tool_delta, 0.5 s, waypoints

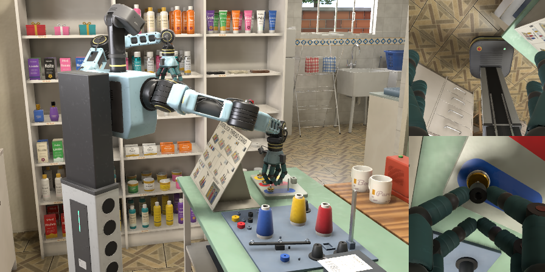R 278 604 1680, 0 100 0, 80 0 60, 13, tips 19 -13 131, 19 16 131, -19 7 128, -19 -7 128. L -169 254 2067, 0 100 0, 77 0 -64, 112, tips 19 66 131, 19 -66 131, -19 -66 131, -19 66 131. Base. Camera 672, 0 24 97, 100 1 0

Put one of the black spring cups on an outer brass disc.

R500500514500500500488t500507497i500487495m500498499r500502499 L500500500500500500500 B500500500
